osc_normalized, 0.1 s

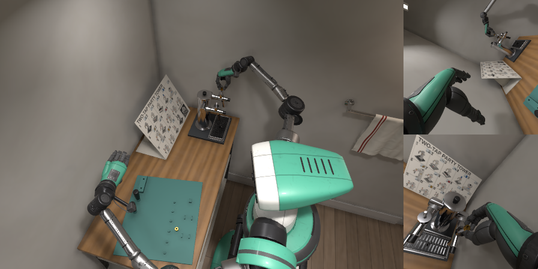R 407 -687 1074, 5 6 -100, 99 -13 4, 6, tips 15 33 125, 25 57 126, 6 52 124, -10 43 56, -22 41 51. L 642 29 1161, 42 -50 -76, 14 86 -49, 96, tips 15 12 123, 21 -106 124, 4 -106 125, -13 -107 122, -28 -104 102. Base. Camera 169 502 2084, 18 -62 -76, -95 -30 2

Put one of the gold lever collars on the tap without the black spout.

[0.000, 0.001, -0.033, 0.000, 0.000, 0.000, 1.00, 0.000, 0.000, 0.000, 0.000, 0.000, 0.000, 0.000, 0.000, 0.000, 0.000, 0.000, 0.000, 0.000, 0.000, 0.000, 0.000, 0.000, 0.000, 0.000, 0.000, 0.000, -1.00, 0.000, 0.000, 0.000, 0.000, 0.000, 0.000, 0.000, 0.000, 0.000, 0.000, 0.000, 0.000, 0.000, 0.000, 0.000, 0.000, 0.000, 0.000]
